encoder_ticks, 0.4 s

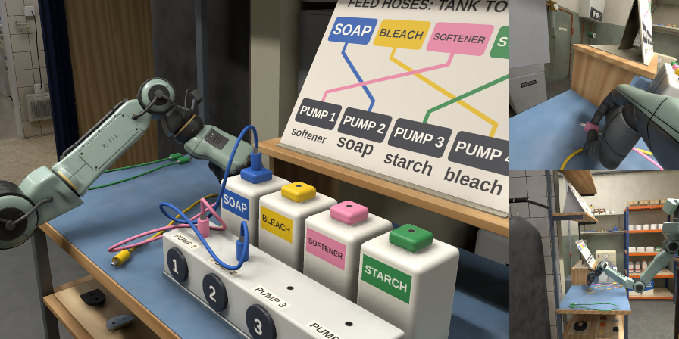R joints -56 31 94 -28 -88 66, 539 529 41, 13 38 -92, 98 -19 5, 4, tips 23 36 130, 24 65 133, 8 54 76, -14 51 67. Torso joints 546. Base. Camera 904 -453 443, -31 89 -32, 94 33 0
1416,2400,3120,1733,1051,2796,4,23,36,130,24,65,133,8,54,76,-14,51,67,546,0,0,2048

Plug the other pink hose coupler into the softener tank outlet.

1432,2420,3260,1772,961,2607,0,23,50,123,28,48,122,8,54,76,-14,51,67,546,0,0,2048
